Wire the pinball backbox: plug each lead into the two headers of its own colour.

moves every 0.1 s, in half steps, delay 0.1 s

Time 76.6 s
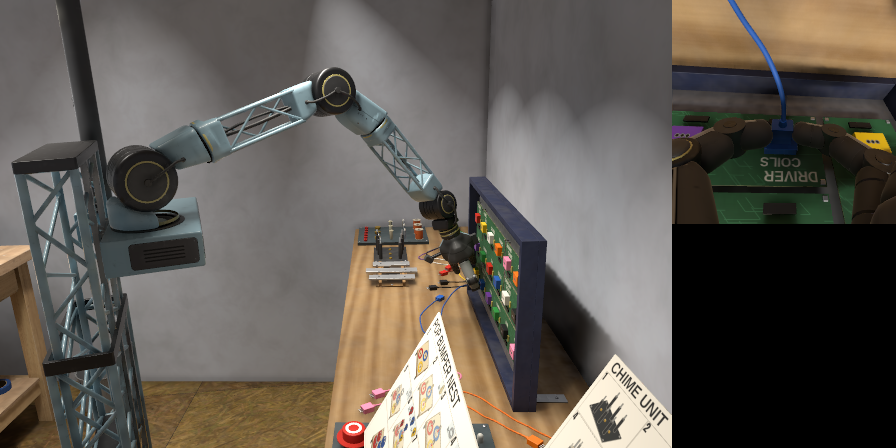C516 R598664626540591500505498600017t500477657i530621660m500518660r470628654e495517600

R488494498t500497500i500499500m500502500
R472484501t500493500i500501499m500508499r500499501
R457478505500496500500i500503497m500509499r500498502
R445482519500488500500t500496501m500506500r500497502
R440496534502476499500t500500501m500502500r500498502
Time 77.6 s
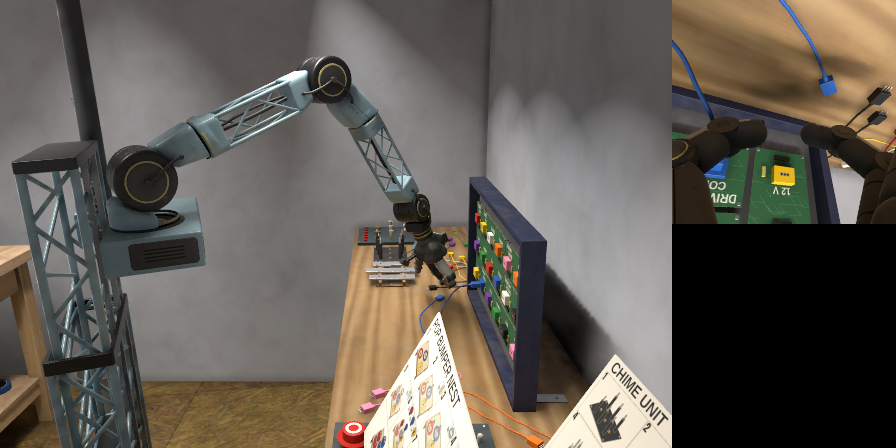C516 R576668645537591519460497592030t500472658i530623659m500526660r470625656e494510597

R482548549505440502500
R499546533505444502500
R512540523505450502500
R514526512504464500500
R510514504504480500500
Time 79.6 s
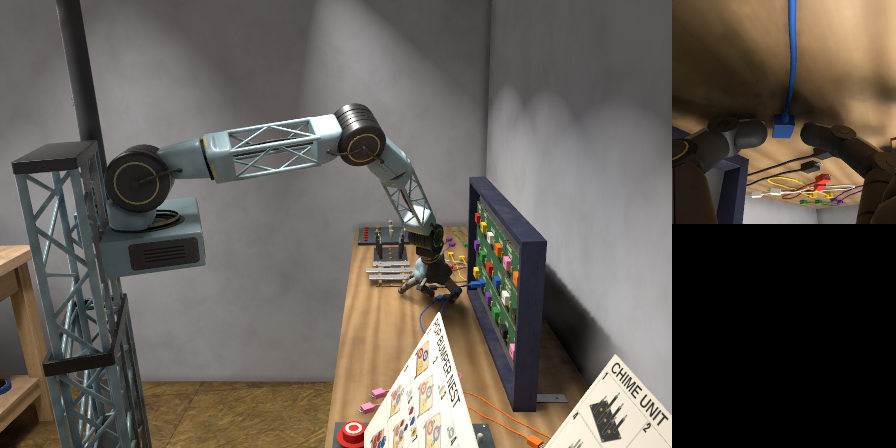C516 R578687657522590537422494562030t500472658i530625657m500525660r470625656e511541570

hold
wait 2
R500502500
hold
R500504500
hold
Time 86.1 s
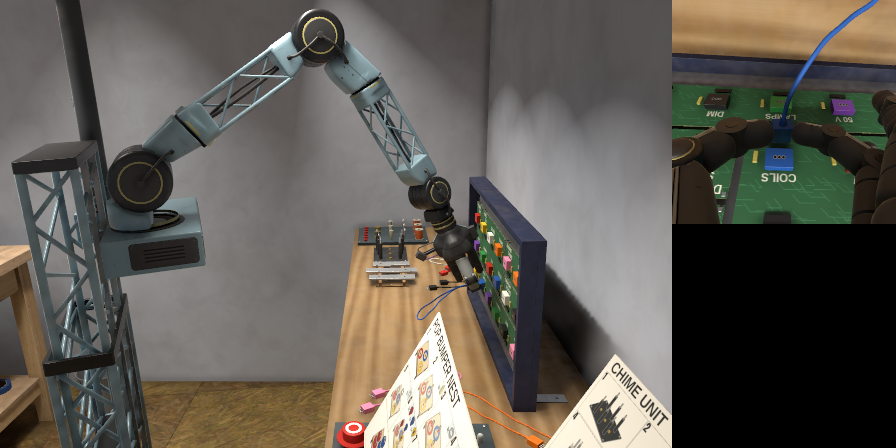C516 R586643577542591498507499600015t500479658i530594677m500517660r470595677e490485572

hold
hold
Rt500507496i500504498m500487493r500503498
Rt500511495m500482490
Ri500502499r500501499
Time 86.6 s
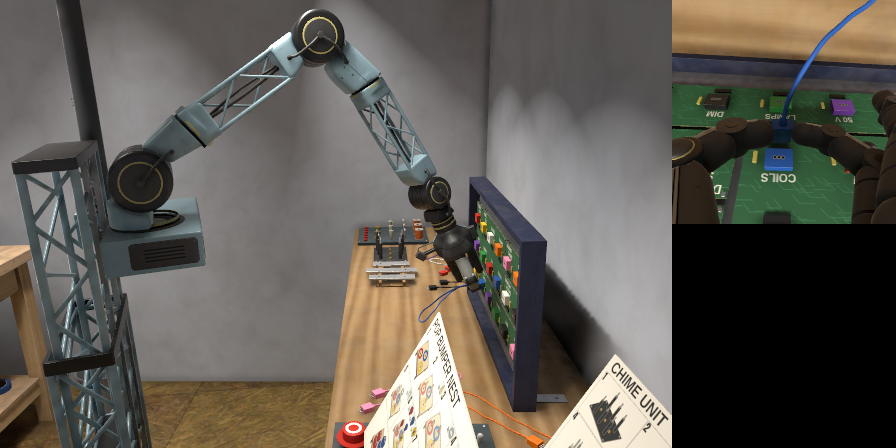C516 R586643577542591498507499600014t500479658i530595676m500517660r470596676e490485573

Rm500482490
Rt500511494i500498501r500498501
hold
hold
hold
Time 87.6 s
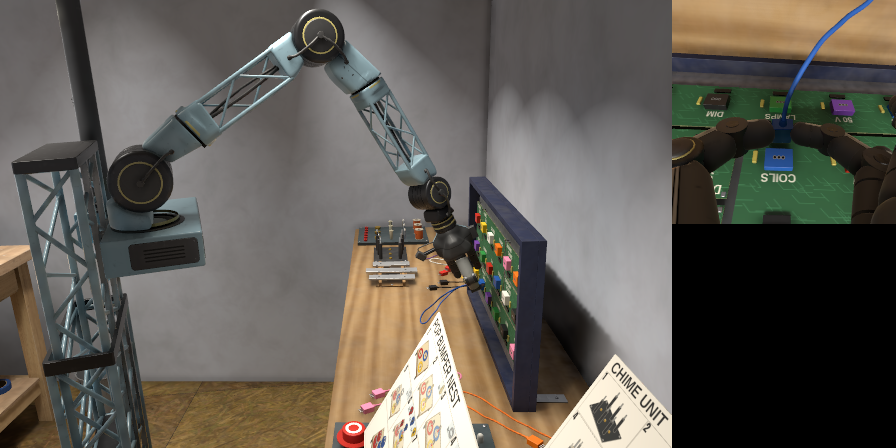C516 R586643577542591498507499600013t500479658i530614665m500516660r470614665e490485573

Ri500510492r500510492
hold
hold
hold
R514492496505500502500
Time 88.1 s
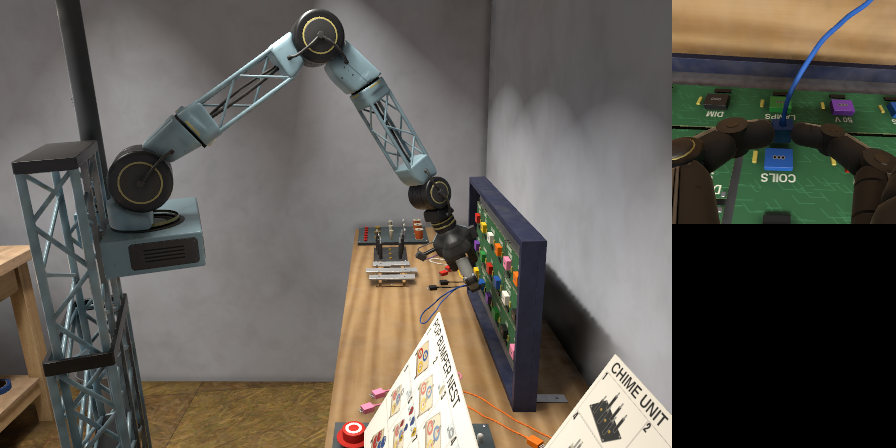C516 R586643577542591498507499600013t500479658i530626655m500516660r470627655e490485573

R528484495508500503500
R532484489508500503500
R524492494
R513498501
R511500500
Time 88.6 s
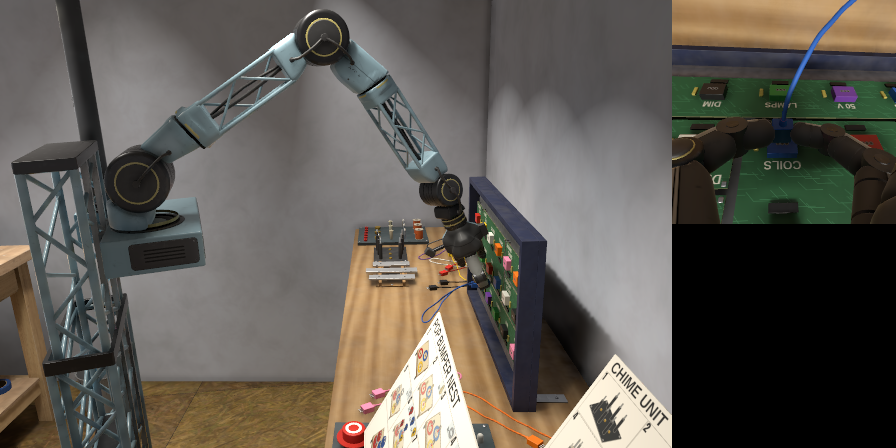C516 R591641576541591502507495600013t500479658i530626656m500516660r470627655e493486562

R510500498500498500500
R510500498
R510500498
R513502499
R514500498
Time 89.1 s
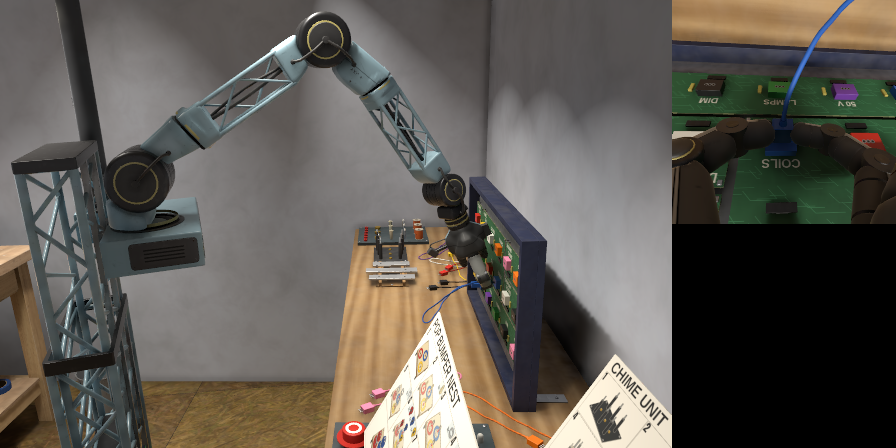C516 R593641576540592502506495600013t500480657i530626656m500516659r470626655e494487561

R516500497
R518502497499498498500
R519504499
R521504498
R523504497
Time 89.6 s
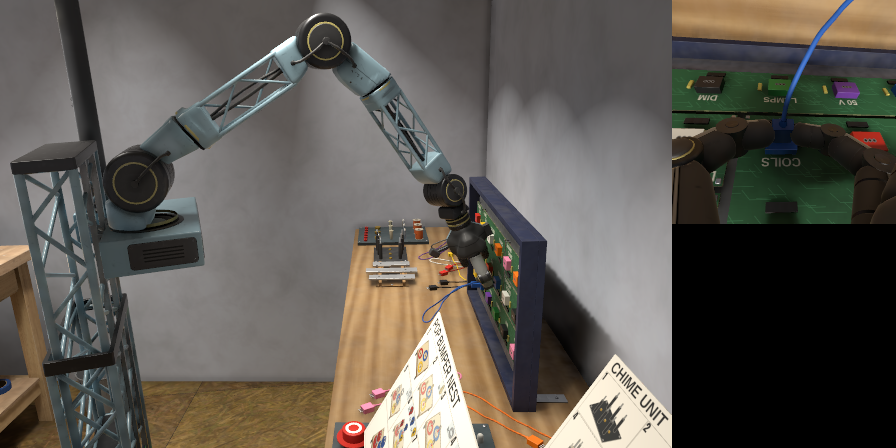C516 R594641576541591502505495600013t500479657i530626656m500516659r470626655e494488561

R519504499
hold
Rr500502497
Rr500503497
Rr500504496
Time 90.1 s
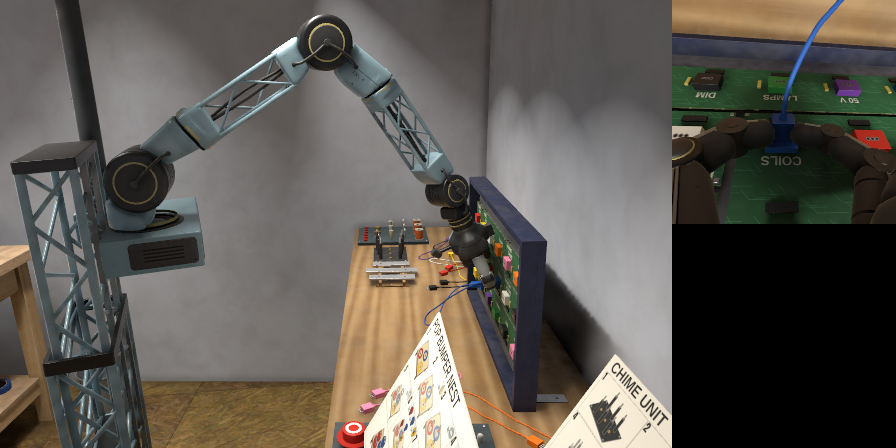C516 R595641576541591502505495600013t500479657i530626656m500516659r470627655e495489561

Rr500505495
Rt500508496m500486494r500502498
R512502497t500503499m500495498r500498502
R508502499t500499500m500500501r500497503
R504500498500498500500m500501500
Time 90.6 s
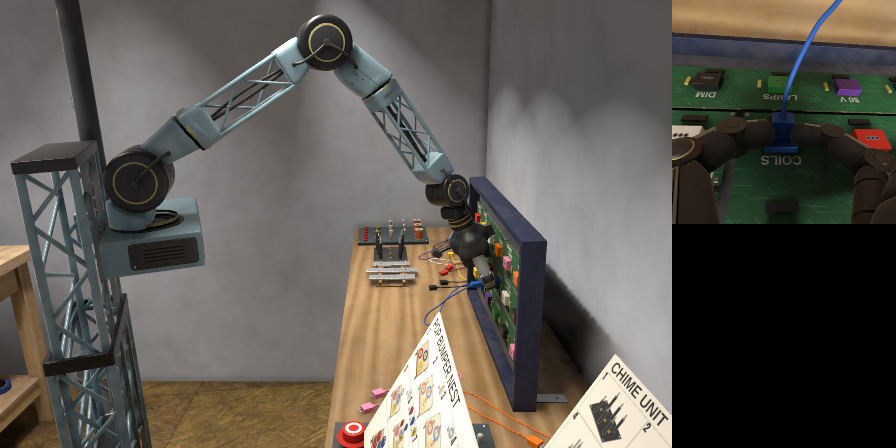C516 R595641576541591502505495600014t500479657i530626656m500516659r470630652e495489561

R496500500503500501500t500499500
R485504500509500501500t500499500m500501500
R474506500515500500500t500497500m500503500r500498502
R468506501519500499500t500495500m500504500r500499501
R470504502521500498500m500504500
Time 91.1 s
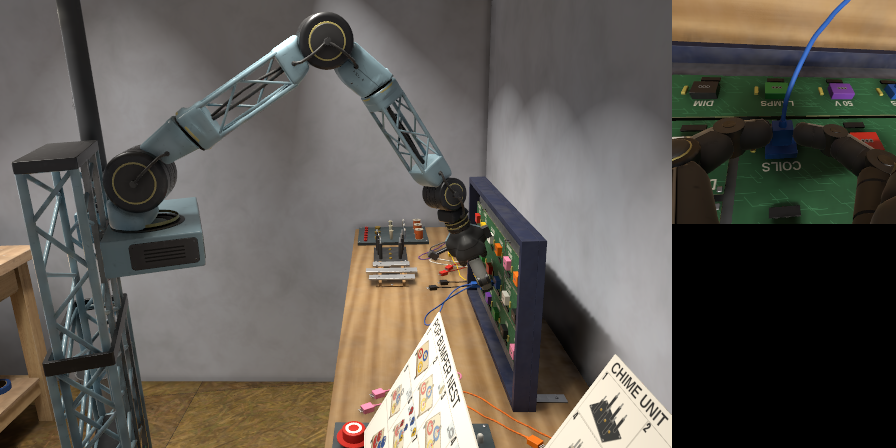C516 R591642576542590510504487599021t500476657i530626656m500520659r470627655e495487552

R482502503514500498500t500498500
Ri500499501m500502500r500499501
Rr500498502
Rt500501501
R499500498m500501501
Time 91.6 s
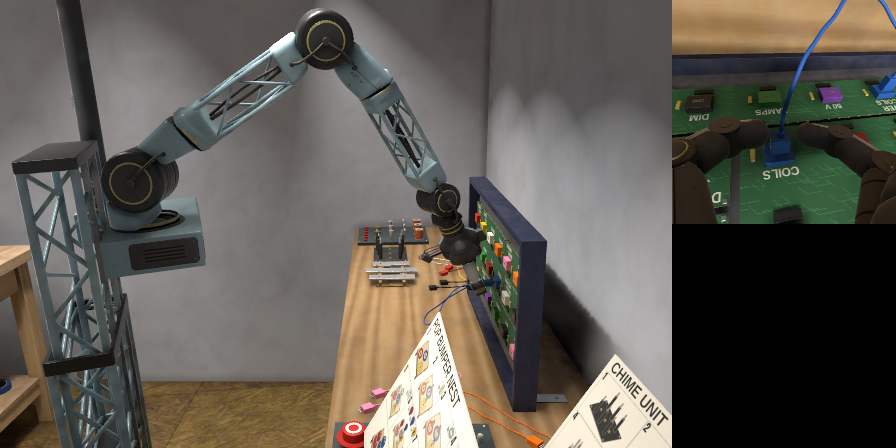C516 R589642577542589516504481598026t500474657i530626656m500523659r470626656e495487545

Rt500502501m500499501r500499501
R500504500t500505500m500496500
R500506500t500505500m500495500
R500506500m500495500
Rt500503500m500495500
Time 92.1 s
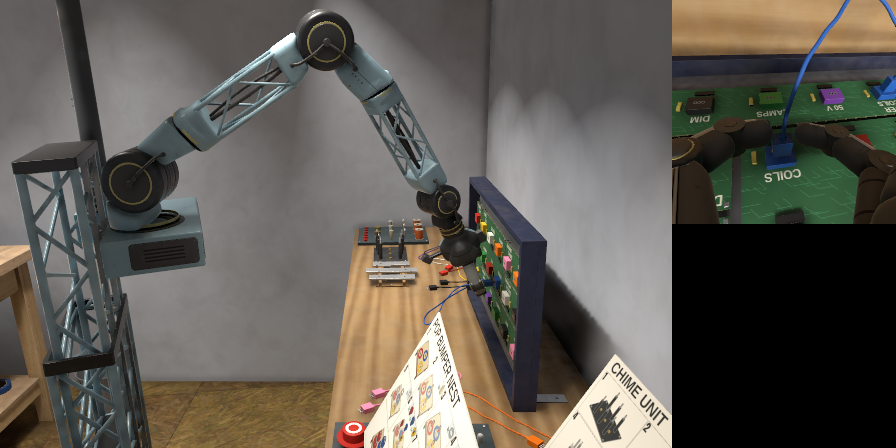C516 R589643577542589516504481598017t500479658i530625656m500519660r470625657e495487545

Rt500503500
R502500499t500503500
R504500498t500504497i500498502m500492496r500498501
R506500500t500501500i500499500m500500501r500499500
R509500501t500501499m500498499
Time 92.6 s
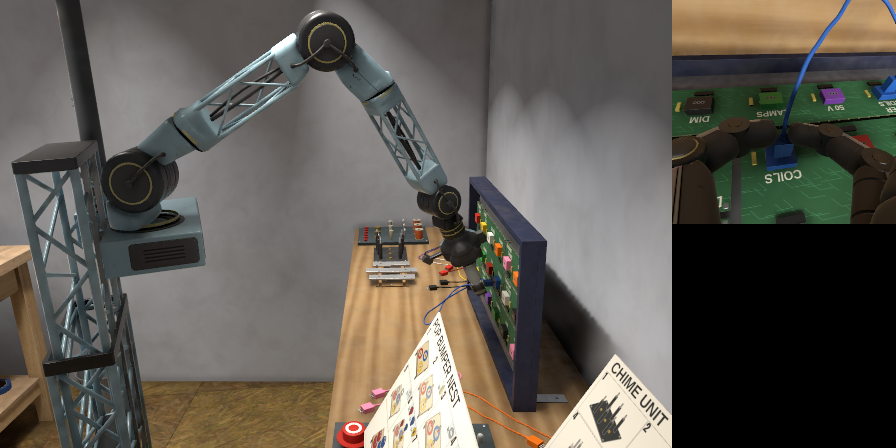C516 R589643577542589516504481598006t500482657i530624658m500512658r470623658e496488544

R511500500t500500501i500501499m500504502r500502499
R513500499i500505496
R516498497500500500500i500505496
R519498499i500503497
R521498498t500501501
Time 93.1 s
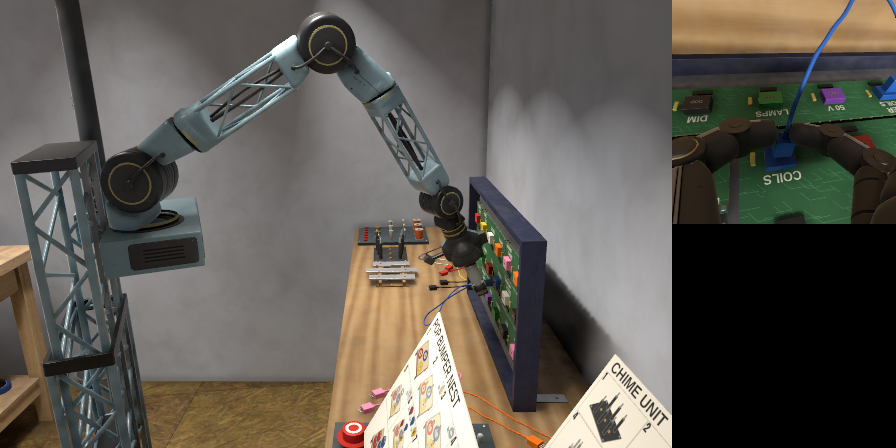C516 R590644577541590516504481598010t500482658i530625657m500516659r470625657e496489544

R524496496m500501502
R528496495i500503497m500500502
R530496494t500500499
R534494492t500501499i500503498m500499500
R533494490t500504498i500501499m500494498r500498502
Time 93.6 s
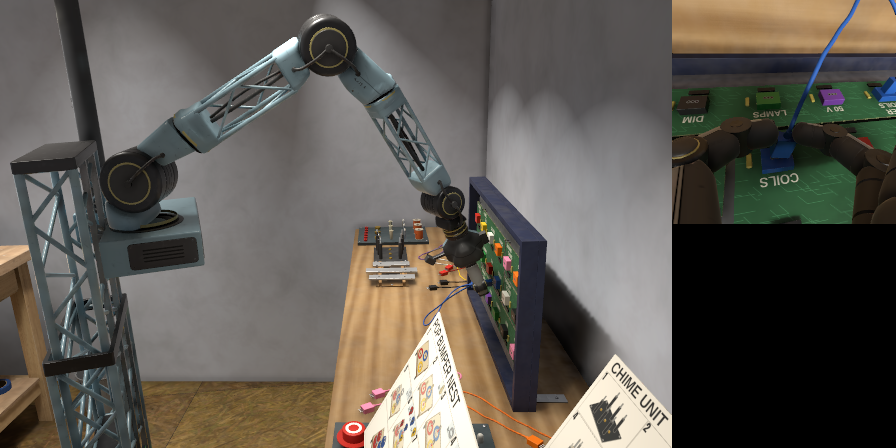C516 R591644578541590516503481598012t500482658i530623659m500518660r470625657e497490544

R532494489t500507496i500496503m500489495r500494505
R532492489t500511494i500493506m500483492r500492507
Rt500513492i500492506m500477488r500492506
Ri500492506r500492506
R535490490i500492506r500492506
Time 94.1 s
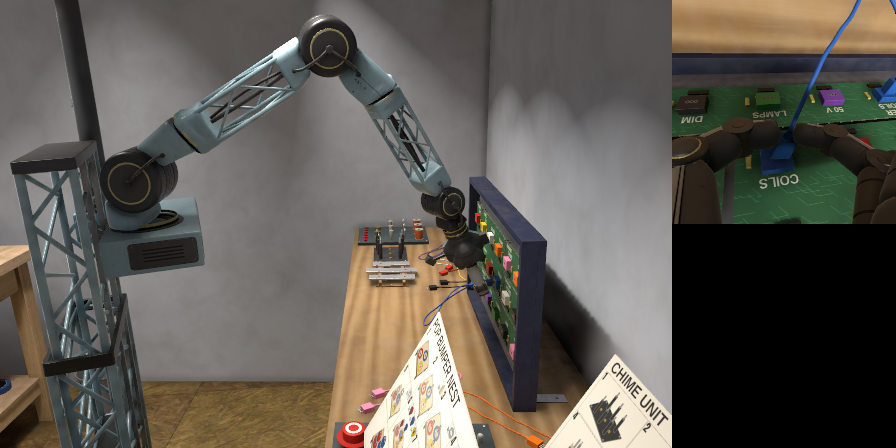C516 R591645578541590516502481598010t500485657i530615665m500518659r470615665e497490543

R537490489t500512493i500492505r500492505
R538490488i500492505m500478489r500492505
Rt500511494i500492505r500493504
R540490487i500492505m500479490r500492504
Ri500492504r500493504
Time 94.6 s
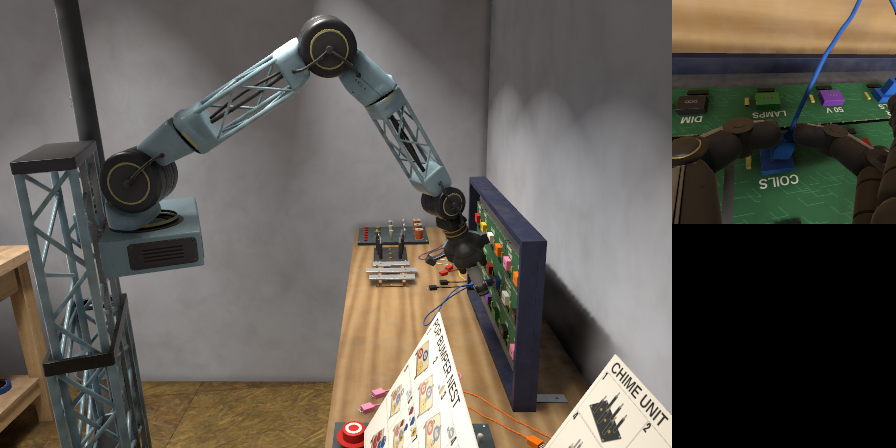C516 R591645578541590517502481598010t500485657i530604672m500518659r470605671e497491543

Ri500495502r500493504
Rt500510494i500497501m500480490r500493504
Ri500496501r500494503
R541490489r500496502
R543490488r500496502
R545490488r500496502
R547490487
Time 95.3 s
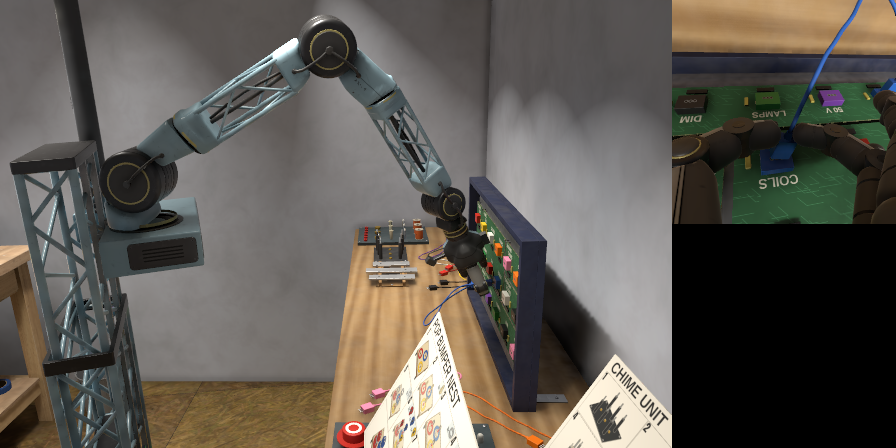C516 R591645578541590517501481598010t500485657i530594676m500518659r470601674e498491542

hold
hold
R538490488t500511494m500479490
R529490488
R523492488500508500500
R517492489
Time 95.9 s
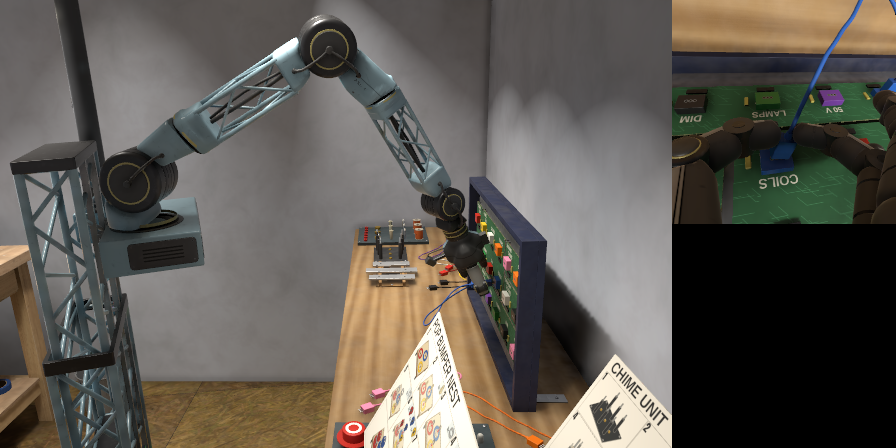C516 R591645577541589517501481598009t500486657i530594676m500518659r470600674e497490543

R512492488t500509495m500481491r500496502
R510494487t500508496m500483492
R509494490t500506496m500485493
R511494491t500505497m500487494r500496502
Rt500503498i500500501m500489495
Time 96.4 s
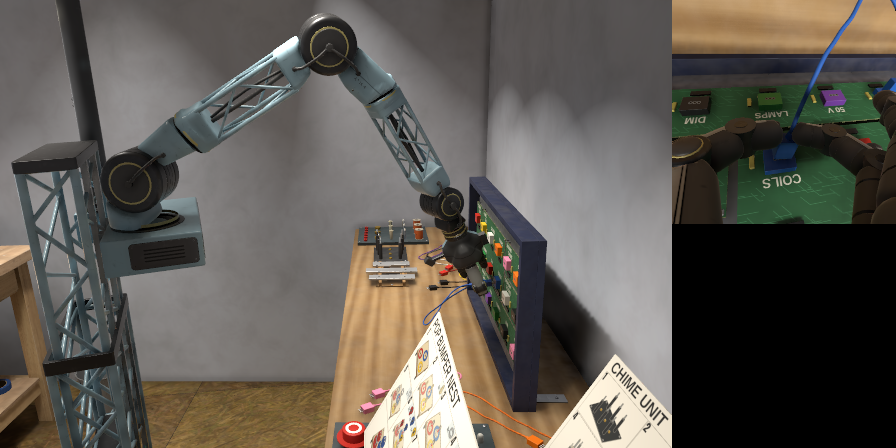C516 R590645577541590516503481598007t500487656i530594676m500517659r470599675e497489544

Rt500502499m500491497
Rt500501499i500508497m500492497r500508496
Rt500502499i500521488r500520487
Ri500522487r500521486
Ri500521485r500520484
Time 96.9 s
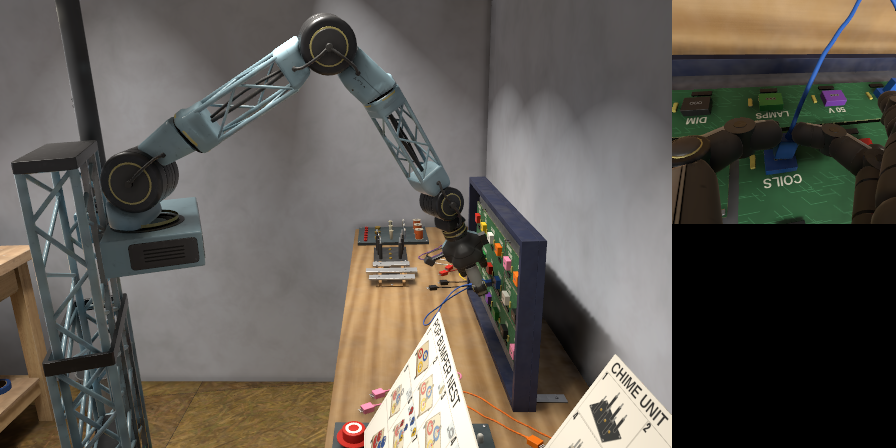C516 R590645577541590516503481598008t500486657i530607670m500517660r470611668e497489544

Ri500515488r500516486
Rr500508493
Rr500502498
Rr500498502
hold
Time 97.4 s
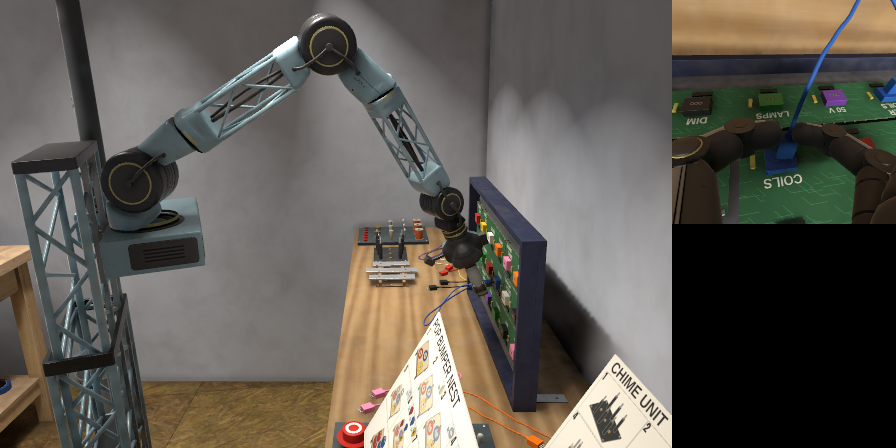C516 R590645577541590516504481598008t500486657i530626656m500517660r470627655e497489544

hold
R512492493
R511490491
R511488491
R511488489
hold
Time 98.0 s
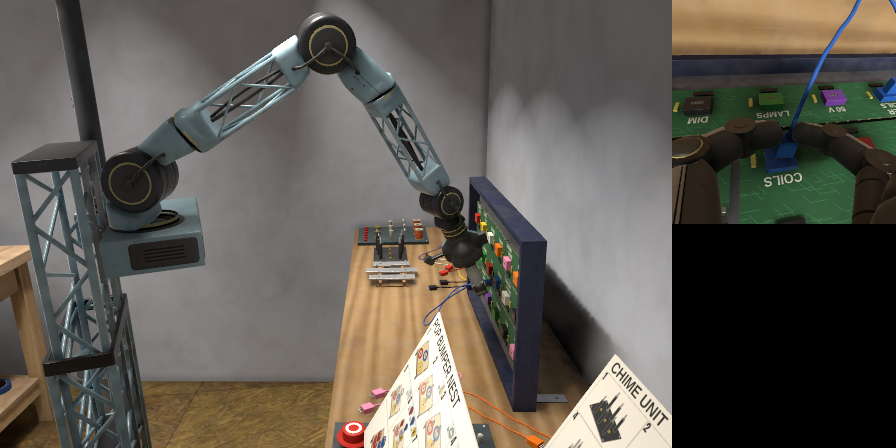C516 R590644577541590516504481598008t500486657i530626656m500518660r470627655e496489544

R513492490
hold
hold
hold
hold
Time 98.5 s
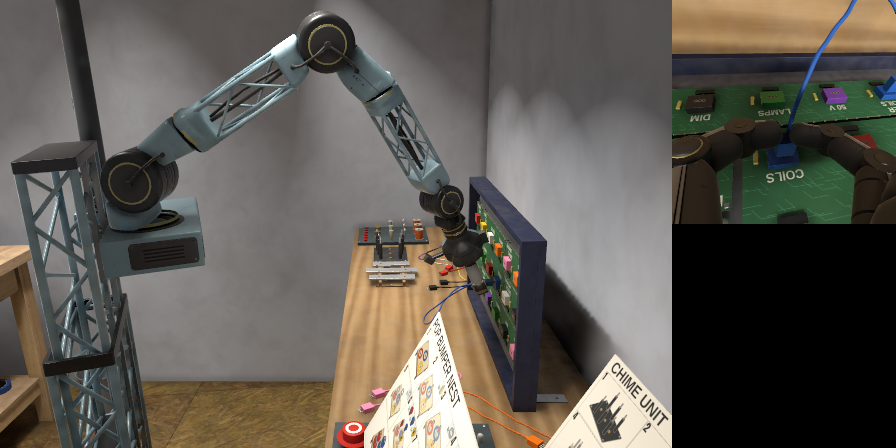C516 R590643576541590516504481598006t500486657i530626656m500515658r470627655e496488543

R517496493
R521496493
R525496492
R527496491
R528496490
R527496493
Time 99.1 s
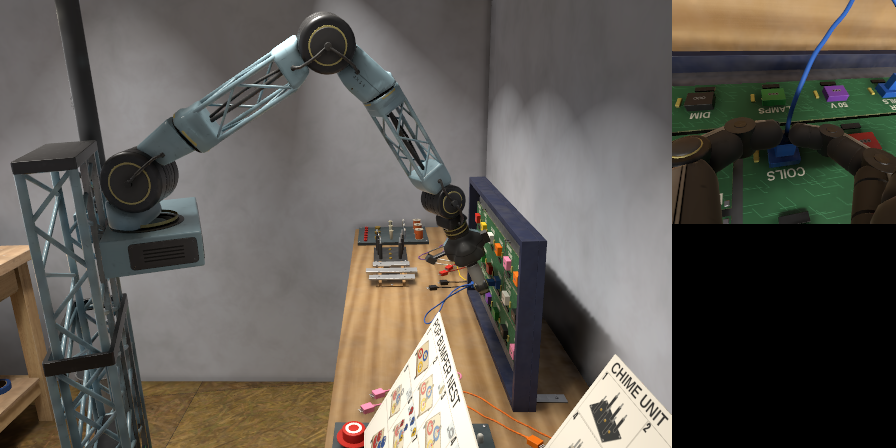C516 R591643576541590516504481598005t500486657i530626656m500515658r470627655e496489542

hold
hold
hold
hold
R512498497t500494501i500498501m500503503r500498502
R499500498501500502500t500488502m500508504
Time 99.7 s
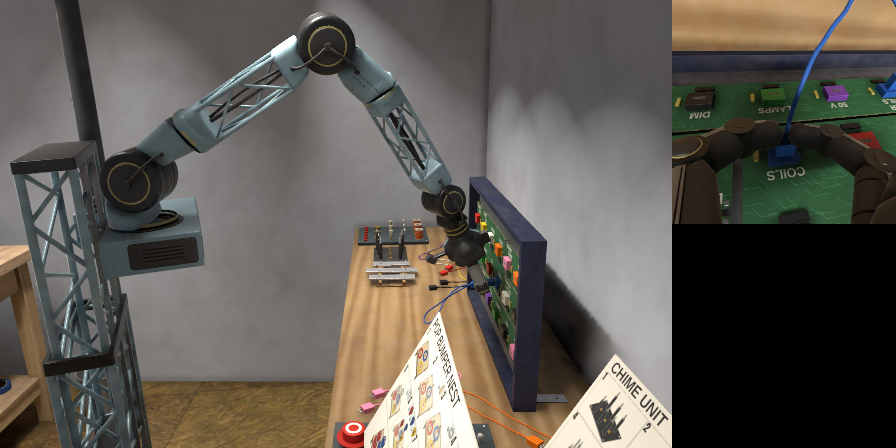C516 R591643576541590516504481598005t500486656i530626656m500514657r470627655e496489543

R497502499t500483503i500499501m500513504
R497502499t500488501m500516504
R496498502t500495500m500513502
R488494503m500503500
R471484499m500497499
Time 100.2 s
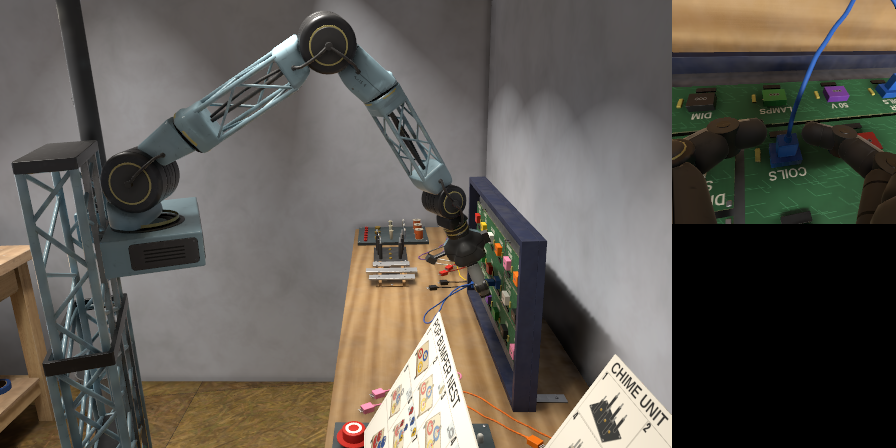C516 R590643575541590516504481598035t500472658i530625657m500530661r470625657e496488542

R455472495
R442458485499500503500
R435450475498502505500
R430440462496502510500
R427434455495502513500
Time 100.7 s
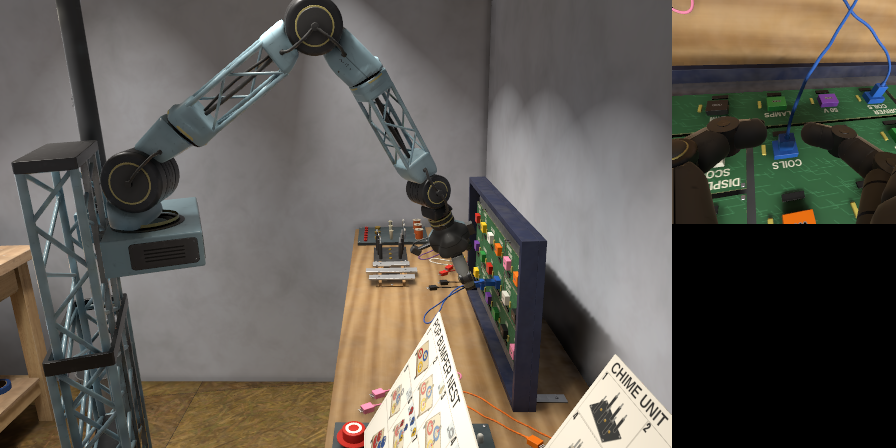C516 R577634572539591515505482598031t500472658i530625657m500526661r470625657e486474540

R427428450495504515500e434430472
R427428450495504515500e432434472
R426428449495504515500
R426430449494502516500
R426428449494502516500
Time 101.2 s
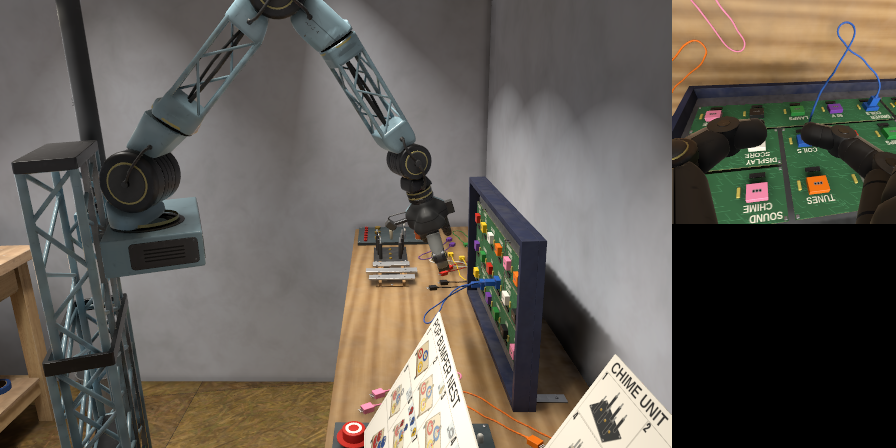C516 R558616560529595510510487599030t500472658i530625657m500526661r470625657e468457533

R428428448494502516500
R426428449496504517500
R426428449496504517500
R428430448497504512500
R430432452498502510500
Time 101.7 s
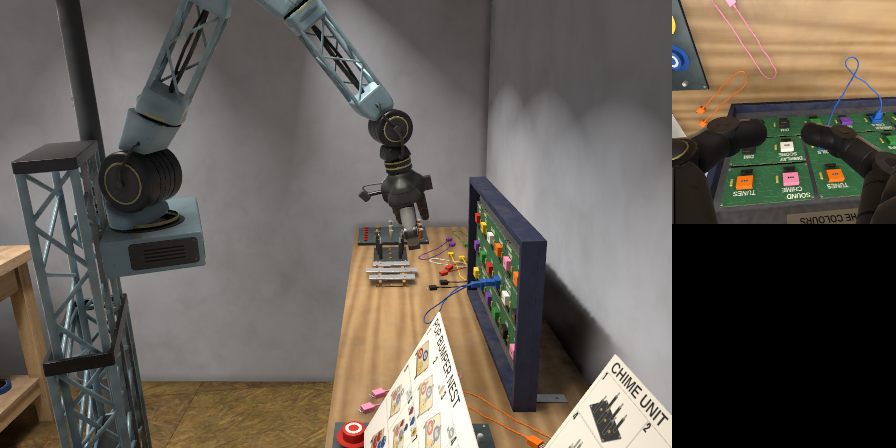C516 R539598547518598505513492599030t500472658i530625657m500526661r470625657e447444528

R430434452
R431436451500500504500
R431440451
R432438453499500503500
R434438452
